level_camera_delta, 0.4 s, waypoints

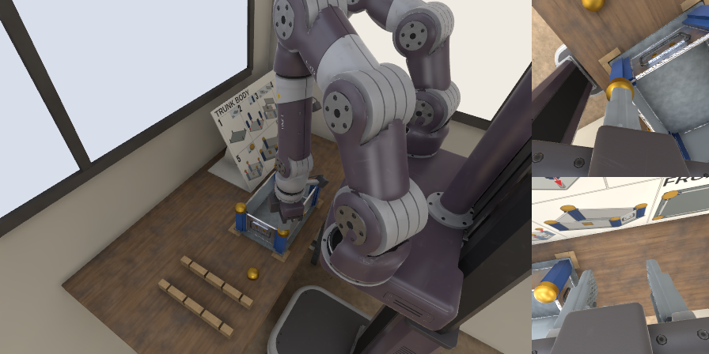R 112 605 851, 0 100 0, 52 0 85, 58. L 79 631 465, 0 100 0, -23 0 97, 0. Base. Camera 756, 3 70 71, 100 -5 0

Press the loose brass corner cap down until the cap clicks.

R500500500 L500512501500500500501 B500500500
